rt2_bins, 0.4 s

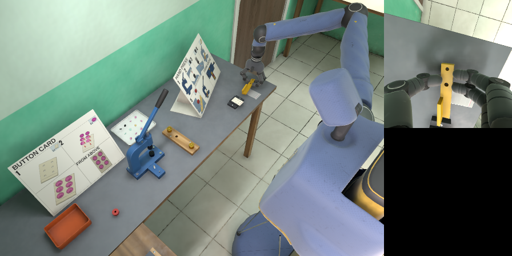R 694 -457 21, 0 0 -100, -96 -27 -1, 19, tips 0 -23 158, 15 19 159, -15 19 160. Camera -38 702 1238, 47 -41 -78, -69 -73 -3

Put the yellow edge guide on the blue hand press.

0 128 128 146 128 128 128 248 128 128 128 128 128 128 128 128 128
